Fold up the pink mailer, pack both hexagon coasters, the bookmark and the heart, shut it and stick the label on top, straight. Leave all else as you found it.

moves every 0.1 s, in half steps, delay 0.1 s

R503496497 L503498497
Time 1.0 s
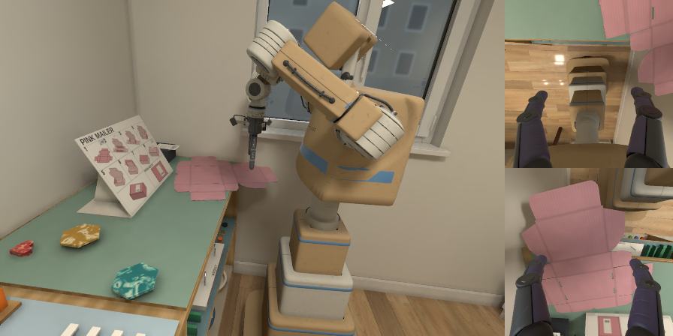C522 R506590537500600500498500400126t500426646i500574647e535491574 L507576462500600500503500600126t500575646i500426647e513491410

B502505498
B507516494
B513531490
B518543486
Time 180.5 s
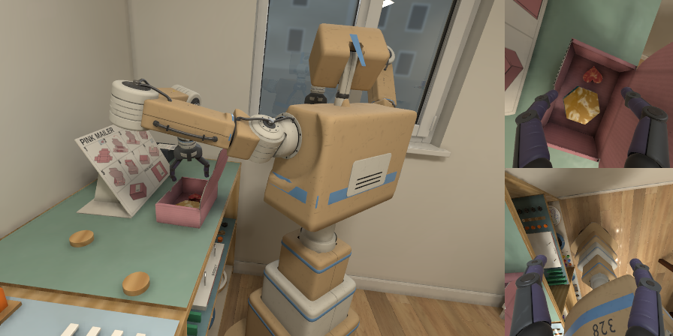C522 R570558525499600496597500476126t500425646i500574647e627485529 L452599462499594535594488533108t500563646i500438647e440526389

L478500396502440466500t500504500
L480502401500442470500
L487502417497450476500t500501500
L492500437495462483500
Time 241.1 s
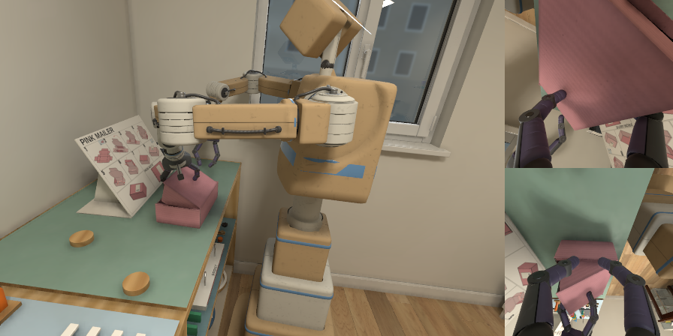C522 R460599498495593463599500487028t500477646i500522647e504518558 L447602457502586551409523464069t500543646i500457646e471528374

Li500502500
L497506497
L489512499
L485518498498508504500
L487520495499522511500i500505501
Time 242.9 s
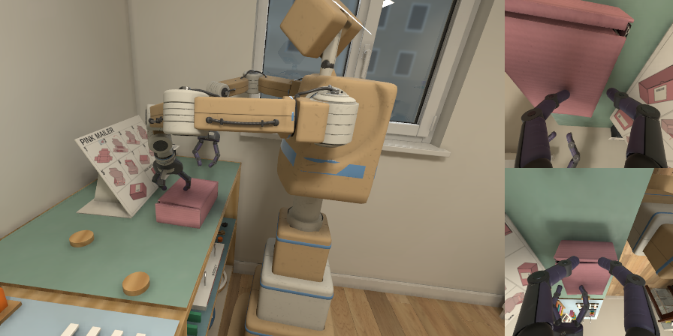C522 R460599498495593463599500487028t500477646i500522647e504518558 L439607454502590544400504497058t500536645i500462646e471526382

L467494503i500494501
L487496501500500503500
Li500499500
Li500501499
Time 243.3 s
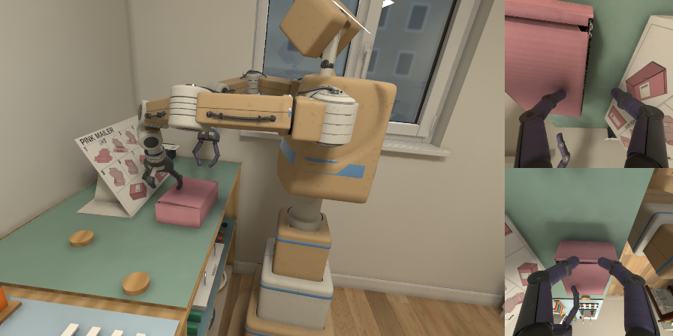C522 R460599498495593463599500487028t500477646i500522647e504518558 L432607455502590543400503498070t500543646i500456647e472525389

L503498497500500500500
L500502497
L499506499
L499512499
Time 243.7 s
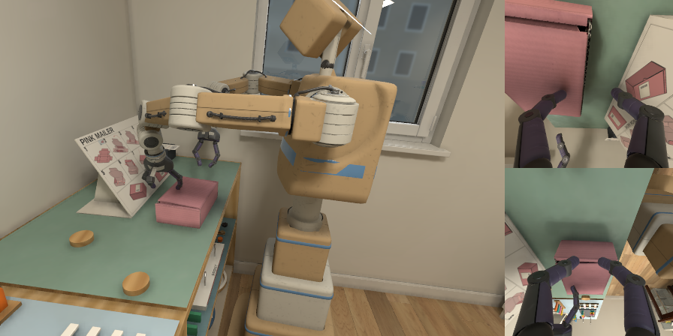C522 R460599498495593463599500487028t500477646i500522647e504518558 L432607455502590543400503498069t500543646i500457646e472525389

L499512499i500501501
Li500502501
L501502499500500503500i500503501
L503500497
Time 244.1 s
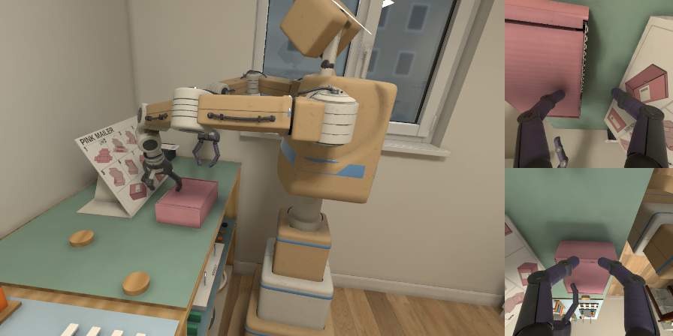C522 R460599498495593463599500487028t500477646i500522647e504518558 L431609455502590543400503498072t500543646i500455646e472527391

Li500504501
hold
R495498510503502506500t500498500i500503500 L504488496t500491500i500509500
R477500543508506520500 L513452491t500488501i500512500
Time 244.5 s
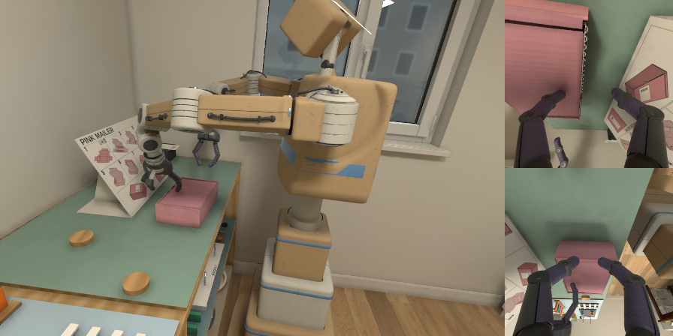C522 R460599498495593463599500487028t500477646i500522647e504518558 L431609455502590543400502498071t500543646i500456647e472527391

R458502576514510533500t500498500 L525418483t500488500i500512499
R449506590518512540500 L541406471t500488500i500512500
R446508590521512543500 L550410463t500488500i500512500
R443510589523514546500 L553410457t500488500i500512500
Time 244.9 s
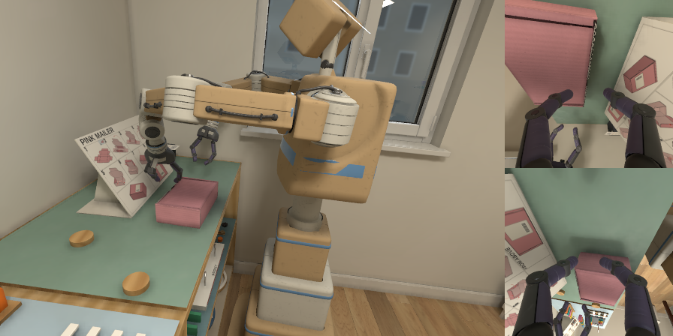C522 R452600511475592471596520482033t500475646i500525647e509518565 L435596452500590543400501498044t500529646i500469647e471519381

R444508587525518548500 L547422463t500488500i500513500
R443508589526520549500 L531452477t500495500i500512500
R443506592527522551500 L515482489t500495500i500506500
R446504595529524549500e519534515 Lt500499499i500502499
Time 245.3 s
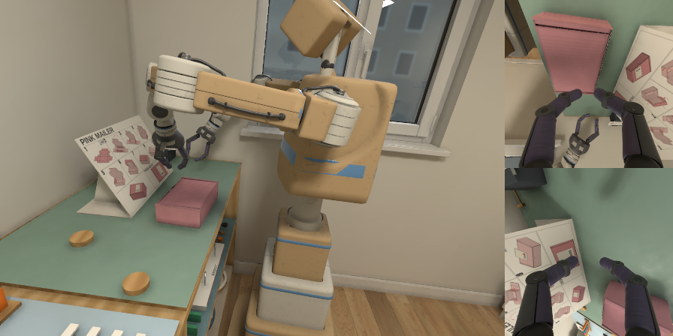C522 R438602530444583490582553478034t500475646i500525647e516523571 L443582446500590543400501498015t500515646i500483647e472511369

R452498595530528548500e511534506 Lt500493498i500508497
R457494599530530548500e506536500 Lt500499499i500503499
R463490599532532547500e493540490 Lt500495498i500509497
R467486600533532548500 Lt500491496i500514494
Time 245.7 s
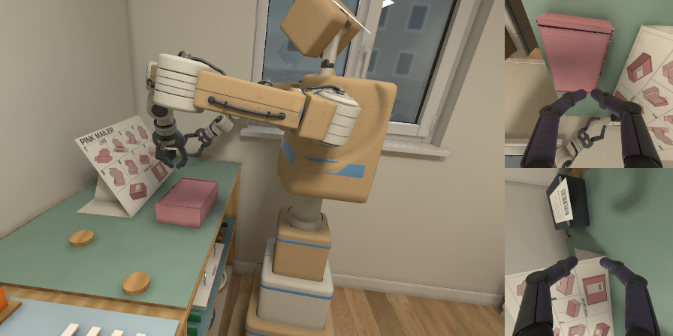C522 R427602550422560516557580479034t500475646i500525647e519529574 L444582445501590543400502498004t500511645i500490645e472511369

R473482589530530545500 L503496497i500514494
R486484553518518529500 Lt500504503i500494503
hold
Lt500504502
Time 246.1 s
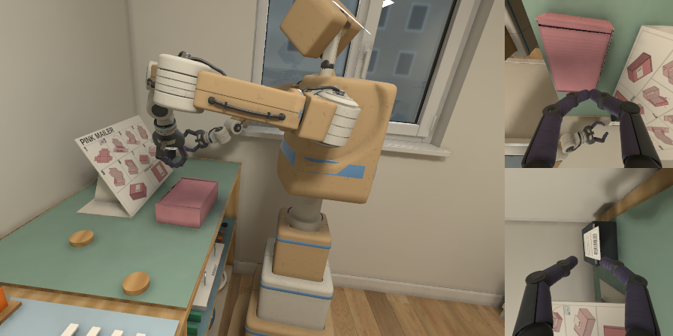C522 R421600568414533540530594486034t500475646i500525647e516536570 L444582446501590543400502498000t500508644i500495644e472511369

hold
R500496497501500501500
Li500499500
hold
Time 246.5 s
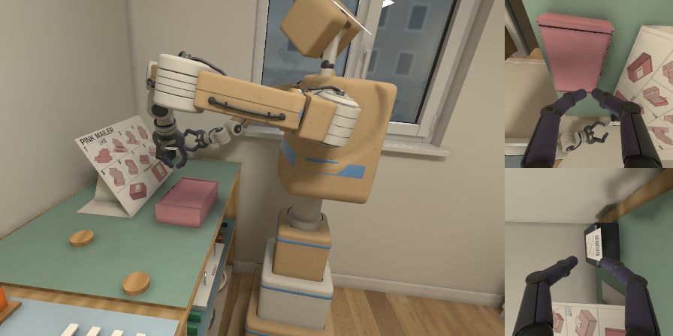C522 R421599568414531541528595487034t500475646i500525647e515536570 L444582445501590543400502498007t500512646i500489646e472511369

L504498496
hold
hold
hold
R497524500e501536489
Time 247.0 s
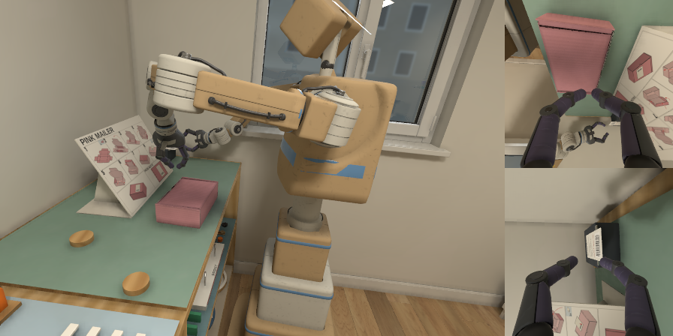C522 R421599568414531541528595487034t500475646i500525647e515536569 L444582445501590543400502498007t500512646i500488646e472511369

R491550505e495556477
R483556511501500504500
R474542513502498509500
R470524514505498509500
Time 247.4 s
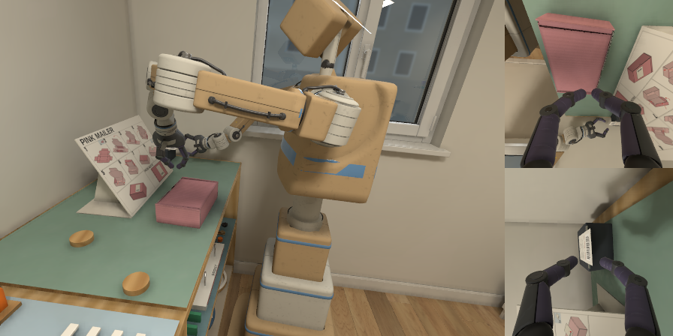C522 R419606569414531541528595487034t500475646i500525647e514544566 L444582445501590543400502498007t500512646i500488646e472511369

R468506516505500509500
R468496513504500510500
R473496511504500510500
R486496505
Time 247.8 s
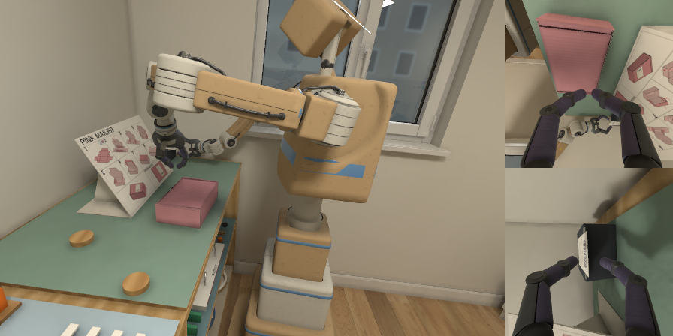C522 R411611573412523541521597490034t500475646i500525647e511551558 L444582445501590543400502498007t500512646i500488646e472511369

hold
hold
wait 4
R503494497
hold
